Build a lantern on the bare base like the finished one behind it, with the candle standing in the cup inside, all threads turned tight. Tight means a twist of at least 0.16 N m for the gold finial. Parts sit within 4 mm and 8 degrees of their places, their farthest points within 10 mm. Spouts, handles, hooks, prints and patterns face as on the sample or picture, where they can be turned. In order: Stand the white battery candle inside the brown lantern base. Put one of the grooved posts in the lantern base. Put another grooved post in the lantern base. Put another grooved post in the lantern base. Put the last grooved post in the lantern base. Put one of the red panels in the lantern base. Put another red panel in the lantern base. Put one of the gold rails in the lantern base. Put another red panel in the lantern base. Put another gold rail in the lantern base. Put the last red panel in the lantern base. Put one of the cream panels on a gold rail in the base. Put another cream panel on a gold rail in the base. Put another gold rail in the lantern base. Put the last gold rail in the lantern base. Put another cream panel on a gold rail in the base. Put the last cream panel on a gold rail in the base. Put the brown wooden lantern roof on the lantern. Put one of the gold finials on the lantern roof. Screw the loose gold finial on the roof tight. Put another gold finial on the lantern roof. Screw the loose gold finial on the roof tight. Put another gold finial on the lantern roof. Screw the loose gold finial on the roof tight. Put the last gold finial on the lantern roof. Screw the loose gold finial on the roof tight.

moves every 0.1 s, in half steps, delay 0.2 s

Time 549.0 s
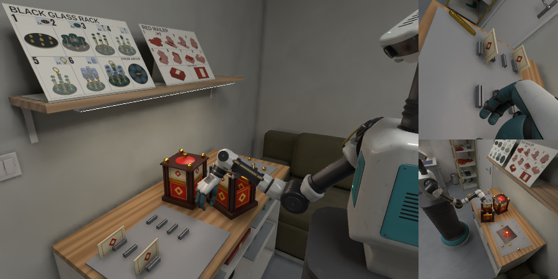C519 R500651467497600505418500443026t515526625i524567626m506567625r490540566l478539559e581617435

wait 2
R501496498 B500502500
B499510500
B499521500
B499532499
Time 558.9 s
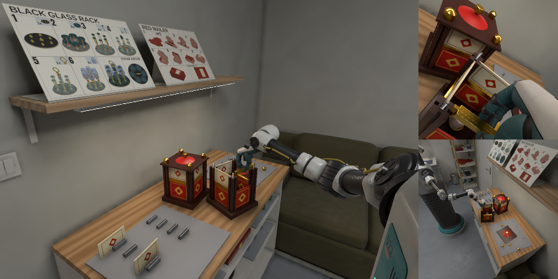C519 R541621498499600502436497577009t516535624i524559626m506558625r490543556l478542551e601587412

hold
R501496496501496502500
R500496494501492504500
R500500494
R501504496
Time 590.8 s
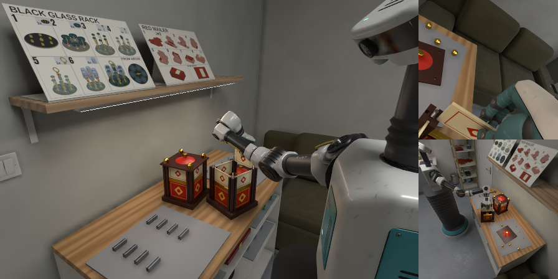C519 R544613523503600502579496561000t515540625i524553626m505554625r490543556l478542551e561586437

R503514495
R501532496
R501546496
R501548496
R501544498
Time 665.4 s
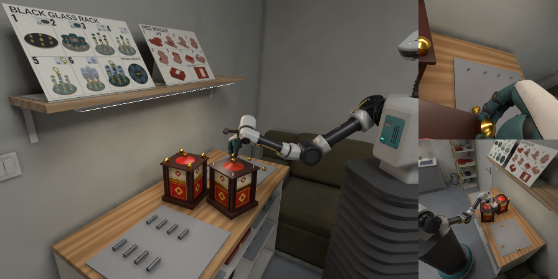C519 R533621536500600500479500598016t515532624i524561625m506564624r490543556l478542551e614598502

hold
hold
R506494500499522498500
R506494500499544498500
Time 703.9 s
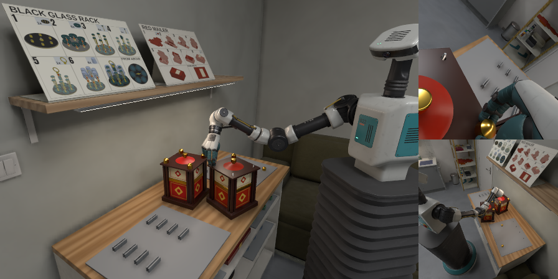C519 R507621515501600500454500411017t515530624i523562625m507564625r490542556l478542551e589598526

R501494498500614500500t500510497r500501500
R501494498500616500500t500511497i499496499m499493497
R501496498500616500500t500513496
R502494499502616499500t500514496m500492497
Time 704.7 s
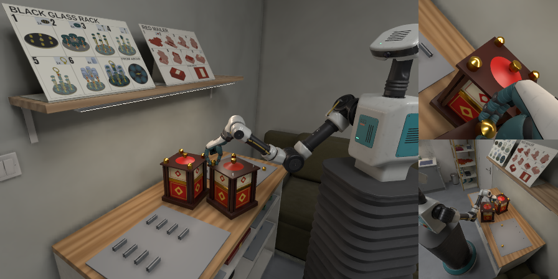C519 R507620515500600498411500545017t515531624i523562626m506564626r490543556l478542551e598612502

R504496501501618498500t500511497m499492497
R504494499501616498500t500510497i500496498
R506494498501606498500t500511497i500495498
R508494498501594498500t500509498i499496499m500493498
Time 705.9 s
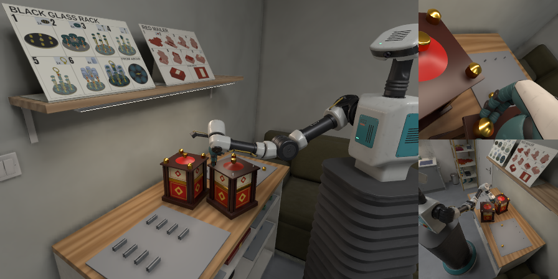C519 R507620514500600499491500600030t515525625i524569626m506570626r490542559l478540554e586595491

R504496499500386500500r500500504l500500503
R504496499500384500500r500500502l500500502
R504496499501384502500r500500502
R501496498501382502500r500500502l501500501
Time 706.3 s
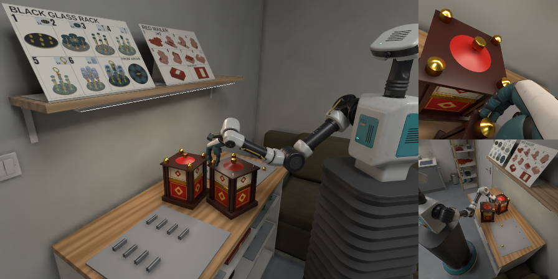C519 R507620515501600499425501566030t515524625i524569626m506570626r490541563l478540557e596609497

R501496498500384500500r500500502l501500501
R501496498500384500500
R503496497500384500500r500499501l500499501
R504496499498384499500
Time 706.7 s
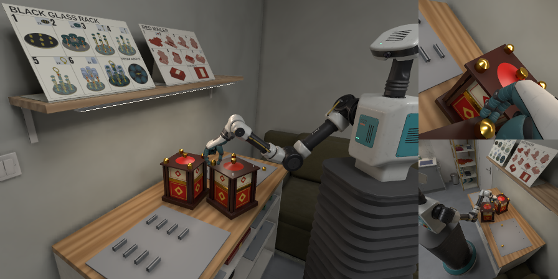C519 R507620515500600501400500492030t515524625i524569626m506570626r490541566l479540559e599612514

R504496499498384499500
R502494499498386499500t500506500i500494500m500494500
R502494499498394499500
R504494499498408501500t500506500i500494500m500494500
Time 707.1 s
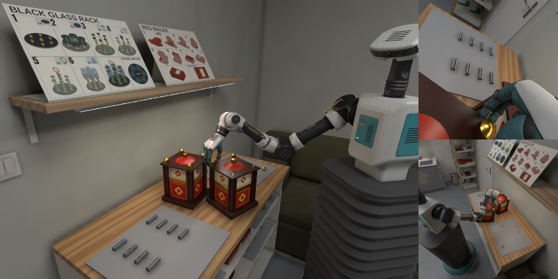C519 R507621515500600501436501423027t515525625i524568626m506568626r490540566l478539559e592602526

R505494497498430501500t500502499i500498499m500498499
R505496497498456501500t500506498i499496499m500497498r500500499l501500499
R503496497500490500500t500512496i499495498m500495497r500500497l501500497
R502496499500520500500t500513496
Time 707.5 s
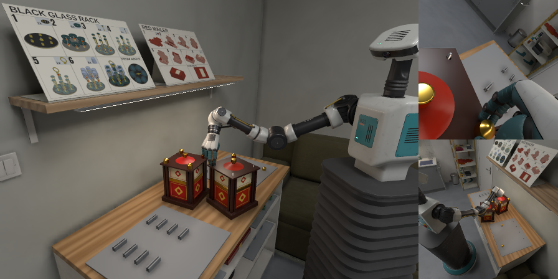C519 R507620515500600500481500402019t516528625i523562625m506563625r490540566l478539559e584590524

R502494499502552499500t499510498i500497499m500497499r500500497l501501497
R502494499502576499500t499510497m500496498r500500497l501501497
R501496498501598502500t499508498m500496499r500500497
R501496498501608502500r500500497l500500498
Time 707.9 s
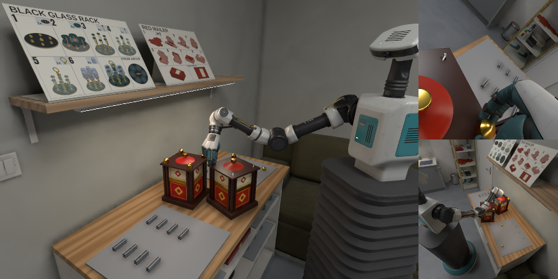C519 R507620515501600500453501412018t516530624i524562625m506564625r490540562l479540555e589598526

R503496497500614500500t500510497i499496499m499494498r500501497l500500498
R501496498500616500500t501511497i499495499l500500498
R501496498500616500500t501512496i499495498m500492497r500501498l500501498
R502496499502618499500i499495498r500501498
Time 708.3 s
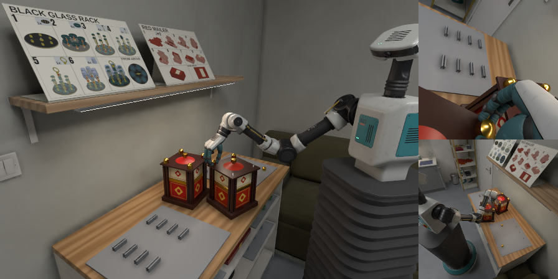C519 R507620515500600499405500468017t515530624i524561625m506564625r490541558l479540553e598610520

R504496499502618499500t501513496i499494498l500501499
R504494499502616499500r499501499l500501499
R504494499501616498500
R504496499501618498500
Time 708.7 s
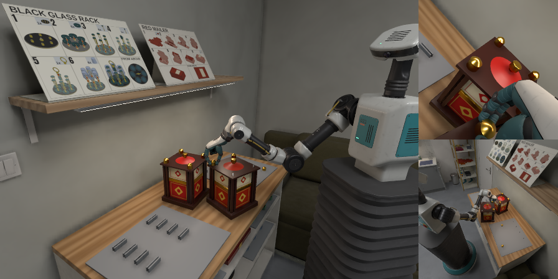C519 R507620515499600499411500545017t515530624i524561625m507564625r490542557l478541551e598612502

R506494498501618498500t501513497m499492497r500501499
R506494498501616498500
R506494498501606498500
R506494498501594498500t500509497i499495498m500494498
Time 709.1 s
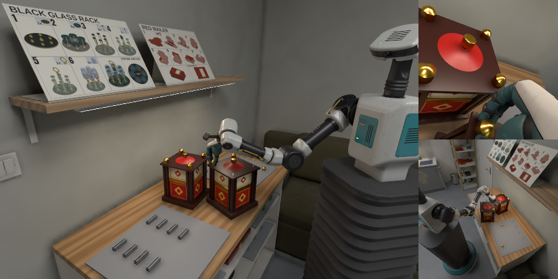C519 R506620515499600499470501595017t516531624i524562625m506564625r490542556l478542551e590601492

R508494498501570498500t500503499i500498499m500498499
R508494498499546498500t500499500i500501500m500501500
R508494498499524498500t500497500i500503500m500503500
Rt500496500i500504500m500504500
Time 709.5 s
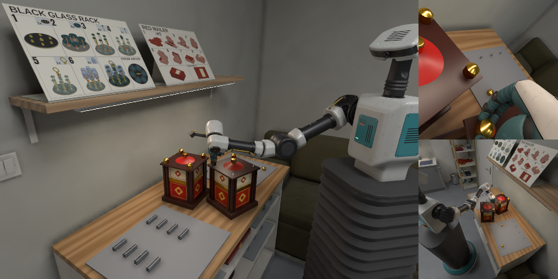C519 R506620515499600500519500598019t516530624i524563625m507566625r490543556l478542551e582587490

hold
Rm500501500
hold
hold
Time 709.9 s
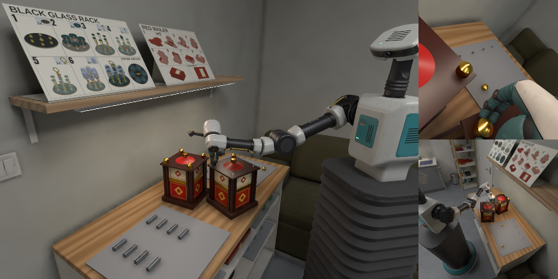C519 R507620515500600500524500597027t516526624i524567625m507569625r490543556l478542551e581585491

R502498499i500501500r500499502l500499501
R502498499t499499500r500498506l500499503
R502498499i499502500r500499505l501497504
Rl501499505
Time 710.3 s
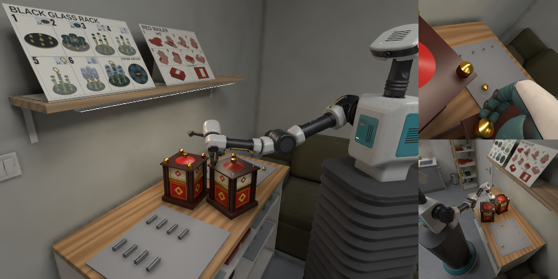C519 R507620515500600500523500597027t516526624i524567625m507569625r490541558l478541552e580585491

Rr500500502
Rr500500502l500500503
Rr500500502
R504496499501494502500r500500502l500500502
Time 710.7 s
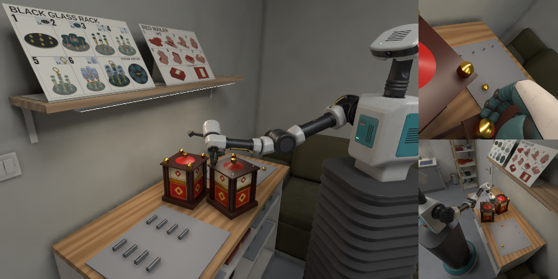C519 R507620515500600500523500597028t515525624i523569625m507569625r490541563l478539557e580584491

R504496499501482502500r500500502
R503498497500460500500r500500502l501500502
R503498497500436500500
R503498497500412500500r500499501
R504496499500396500500
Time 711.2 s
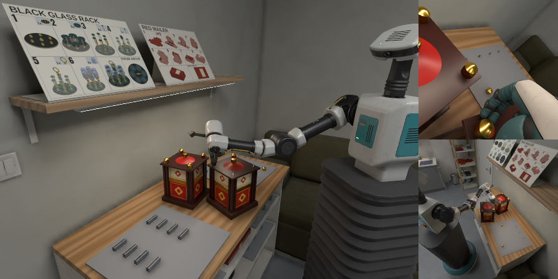C519 R507621515500600500505500600028t515525624i523569625m507569625r490541565l479539559e585593491

R504496499500386500500
R504496499500386500500
R502496499501384502500
R502494499501384502500
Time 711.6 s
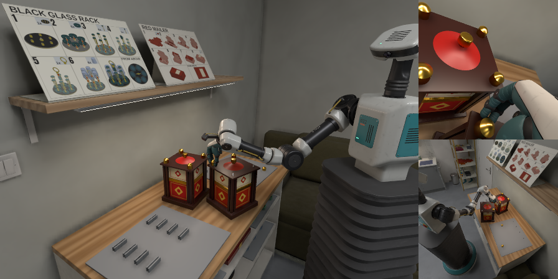C519 R507621515501600499439501579028t515525624i523569625m507569625r490540566l479539560e595608496

R502494499500384500500
R501496498500384500500
R501496498498384501500
R503496497498384501500
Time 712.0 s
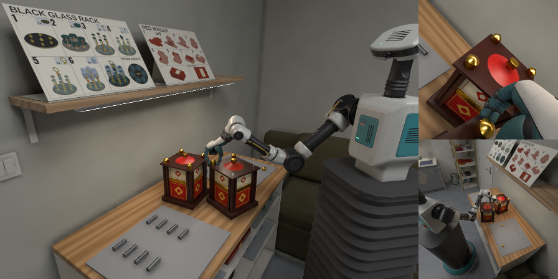C519 R507621515501600500401501512028t515525624i523569625m507569625r490540566l479539560e599612512

R504494499498384499500
R504494499498384499500
R502494499498390499500t500504500i500491500m500495500
R501494498498398501500
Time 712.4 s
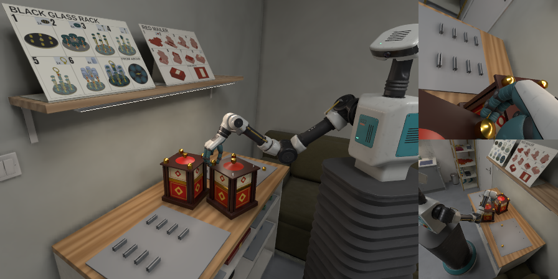C519 R507621515500600501422501437028t515525624i523569625m507569625r490540566l479539560e594604526

R503494497498416501500t500504500i500496500m500495500
R505496497498442501500t500499500
Rt500505499i500497499m500498499r500500499l500500499
R504496501500504500500t500511497i499495499m499496498r500500497l500500497
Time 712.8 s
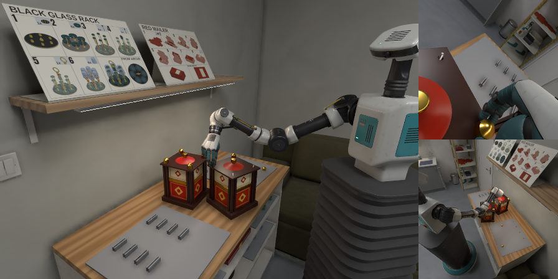C519 R507621515500600500475500403021t516527624i524563625m507564626r490540566l479539560e584591524

R504496501502536499500t500508498i500497499m500498498
R502496499502564499500t500508498i499497499m500497498r500500497l501500497
R502496499502588499500i499496499m500495498r500500497l501501497
R501496498500604500500
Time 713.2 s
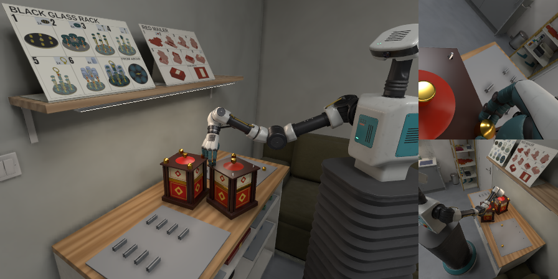C519 R507621515501600500467500406019t515529624i524562625m506564625r490540563l479539557e588596526

R503496497501614502500t501508498r500500497l500500498
R501496498501616502500t501509497i499494498m500494498l500500498
R502496499500616500500t502511497r500501497l500500498
R502496499500616500500t502512497i499494498m499493498l500501498
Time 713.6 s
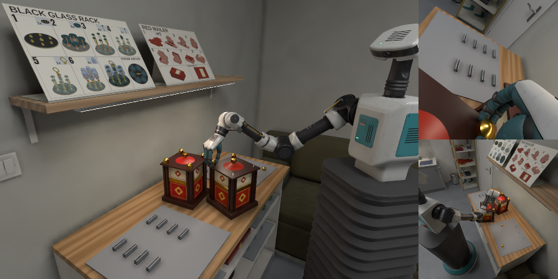C519 R507621515500600500413500450018t515530624i523562625m506564625r490540560l479540554e598609522

R504496499502616499500
R504496499502616499500r500501499l500501499
R504496499502616499500t501511497l500501499
R504496499501618498500
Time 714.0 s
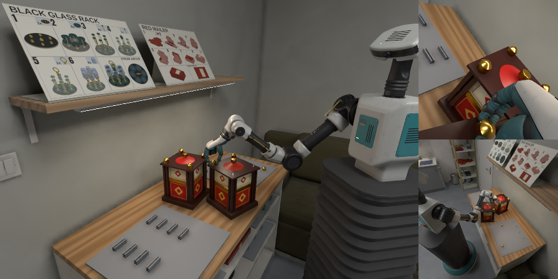C519 R507621515500600499404500527017t515530624i524562625m506564625r490541557l479541552e599612504

R504496499501618498500i499493498r499501499l500501499
R504496499501618498500
R504494499502610499500
R504494499502600499500
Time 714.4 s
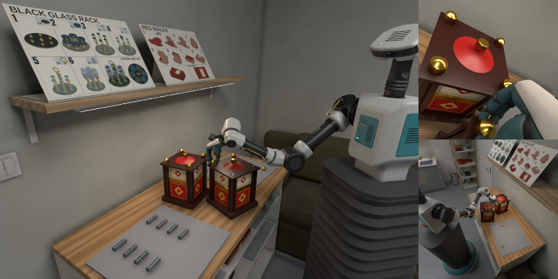C519 R507621515500600499452501588017t515530624i524562625m505563625r490542556l478542551e591603493

R506494498502582499500t500506499i499497499m500497499
R506494498502558499500t501500500i499500500m500499500
Rt500498500i500502500m500502500
R506494498500496500500t500496500i500504500m500504500
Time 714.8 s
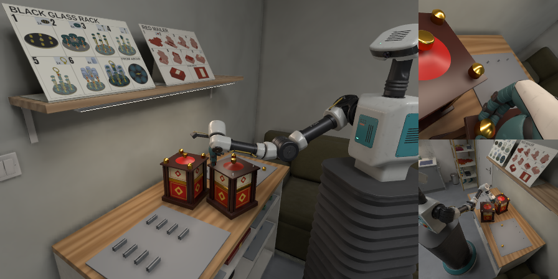C519 R507621515500600500513500599018t515529624i524562625m505563625r490542556l478542551e582588491

R504496499498464501500
R501498498498436501500
R501498498500412500500i500502500m500502500r500499502l500499501
R502498499500396500500i500502500r501497503l501497503
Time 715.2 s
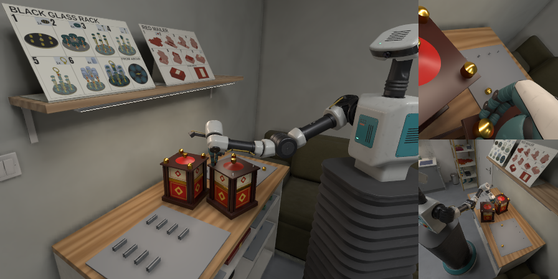C519 R507620515500600500505500600026t515526624i524566625m505567625r490542556l478542551e585593491

R504496499500388500500m501501500r500499506l500499504
R504496499500384500500r500500504l500499503
R503496497501382502500r500500503l501499505
R502496499501384502500r500500502
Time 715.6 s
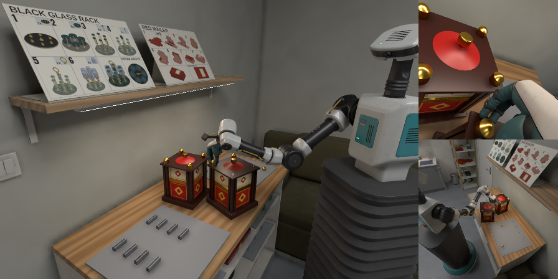C519 R507621515500600499439501579028t515525624i524568625m506568625r490540561l478540554e595608496

R502496499500384500500r500500502l501500504
R501496498500384500500r500500502l500500502
R501496498498384501500r500500502
R503496497498384501500r500500502
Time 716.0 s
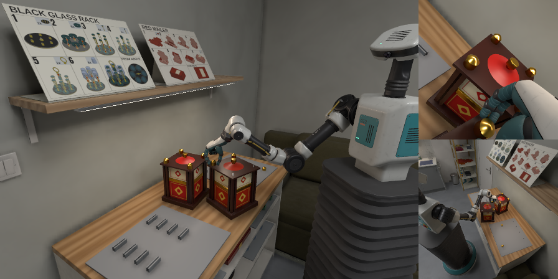C519 R507621515501600500401501512028t515525624i524568625m506568625r490540564l479539559e599612511

R504496499498384499500
R502494499498384499500
R502494499498388499500t500504500i500496500m500495500
R502494499498398501500
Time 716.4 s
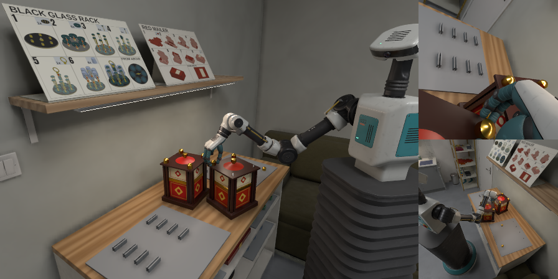C519 R507621515500600501422501438028t515525624i524568625m506568625r490540566l479539560e594604526

R504494499498418501500t500504500i500495500m500495500
R503494497498442501500t499498500i500495500m500495500
R505494497500466500500t499500500i499500500m500499500
Rt500507498i499499499m500498498r500500499l500500499
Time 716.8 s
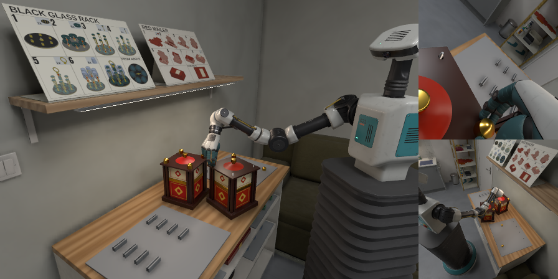C519 R507621515500600500474500403021t516528624i524564625m506564626r490540566l479539560e584590525

Rt501514497i499496499m500497498r500500497l501500497
Rt502515496i499494498m500494497
Rr500500497l501501497
R503496497500502500500i499494498m499492497r500500497l501501497
